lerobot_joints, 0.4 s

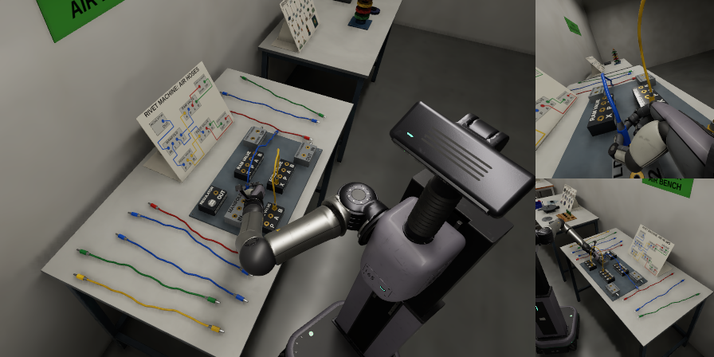R joints 86 3 -50 116 98 8 91, 139 -569 75, 9 -88 -47, -99 -6 -9, 3, tips 17 27 90, 16 47 90, 6 38 52, -8 36 47. Torso joints 831. Base. Camera 606 153 1118, -40 -51 -76, -81 58 4
{"j1.pos": 85.8, "j2.pos": 3.4, "j3.pos": -49.9, "j4.pos": 115.7, "j5.pos": 98.2, "j6.pos": 8.0, "j7.pos": 91.1, "grip.pos": 3, "thumb_x.pos": 16.9, "thumb_y.pos": 27.3, "thumb_z.pos": 90.2, "index_x.pos": 15.6, "index_y.pos": 47.0, "index_z.pos": 90.5, "middle_x.pos": 5.6, "middle_y.pos": 38.4, "middle_z.pos": 52.0, "ring_x.pos": -8.5, "ring_y.pos": 36.0, "ring_z.pos": 46.9, "t1.pos": 830.7, "forward.pos": 0.0, "left.pos": 0.0, "turn_left.pos": 0.0}

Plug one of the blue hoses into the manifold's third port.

{"j1.pos": 86.3, "j2.pos": 4.3, "j3.pos": -48.3, "j4.pos": 114.8, "j5.pos": 99.4, "j6.pos": 9.9, "j7.pos": 89.6, "grip.pos": 0, "thumb_x.pos": 17.8, "thumb_y.pos": 39.5, "thumb_z.pos": 84.2, "index_x.pos": 17.8, "index_y.pos": 36.4, "index_z.pos": 84.0, "middle_x.pos": 5.7, "middle_y.pos": 38.4, "middle_z.pos": 52.1, "ring_x.pos": -8.5, "ring_y.pos": 35.9, "ring_z.pos": 47.0, "t1.pos": 830.7, "forward.pos": -0.1, "left.pos": 0.0, "turn_left.pos": 0.0}
